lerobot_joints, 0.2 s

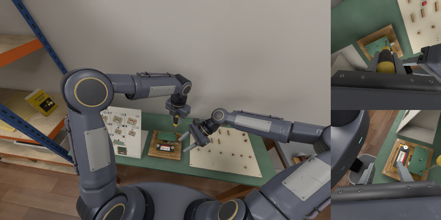R joints 37 46 58 114 -16 52 -87, 346 -39 1016, -31 64 -70, 90 44 0, 52. L joints -24 36 11 89 -25 69 15, 449 10 1076, 0 0 -100, -50 -87 0, 29. Torso joints 577. Base. Camera 51 10 1589, 66 10 -74, 14 -99 0
{"right_j1.pos": 37.1, "right_j2.pos": 46.3, "right_j3.pos": 57.5, "right_j4.pos": 113.6, "right_j5.pos": -15.6, "right_j6.pos": 52.3, "right_j7.pos": -86.5, "right_grip.pos": 47, "left_j1.pos": -24.3, "left_j2.pos": 36.2, "left_j3.pos": 10.8, "left_j4.pos": 89.1, "left_j5.pos": -24.9, "left_j6.pos": 68.7, "left_j7.pos": 15.5, "left_grip.pos": 26, "t1.pos": 577.0, "forward.pos": 0.0, "left.pos": 0.0, "turn_left.pos": 0.0}

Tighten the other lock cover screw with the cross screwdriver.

{"right_j1.pos": 37.1, "right_j2.pos": 46.3, "right_j3.pos": 57.5, "right_j4.pos": 113.6, "right_j5.pos": -15.6, "right_j6.pos": 52.3, "right_j7.pos": -86.5, "right_grip.pos": 47, "left_j1.pos": -28.9, "left_j2.pos": 35.8, "left_j3.pos": 4.3, "left_j4.pos": 89.1, "left_j5.pos": -21.4, "left_j6.pos": 67.6, "left_j7.pos": 41.2, "left_grip.pos": 0, "t1.pos": 577.0, "forward.pos": 0.0, "left.pos": 0.0, "turn_left.pos": 0.0}
